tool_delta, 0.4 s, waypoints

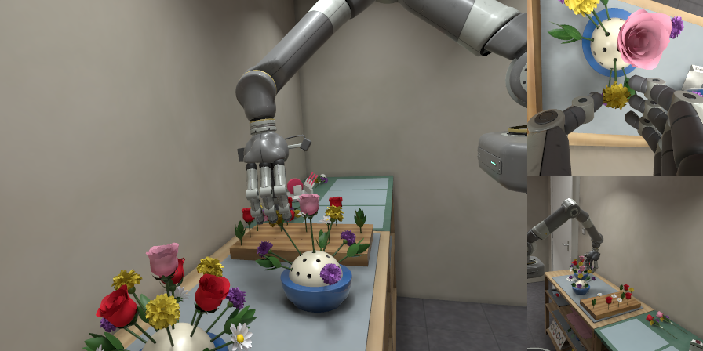R 6 212 799, 5 99 -15, -20 -14 -97, 37, tips 0 -30 175, 30 27 177, 0 31 178, -30 27 177. Base. Camera 426, -1 16 99, 100 9 0

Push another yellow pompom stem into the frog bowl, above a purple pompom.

R502500505500500500484t500505500i500496501m500493499r500496501 B500500500
